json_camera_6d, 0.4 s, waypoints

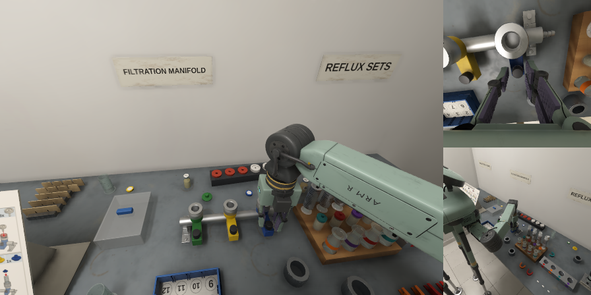R 131 199 463, 0 83 55, 100 1 -1, 30. Base. Camera 1353, 0 -83 -55
{"arm": {"position": [0.131, 0.199, 0.463], "rotation": [0.017, -0.553, 0.833, 1.000, 0.010, -0.014], "gripper": 0.030}, "base": [0.000, 0.000, 0.000]}

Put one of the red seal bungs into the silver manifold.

{"arm": {"position": [0.111, 0.147, 0.452], "rotation": [0.205, -0.543, 0.814, 0.979, 0.112, -0.172], "gripper": 0.056}, "base": [0.000, -0.001, 0.000]}
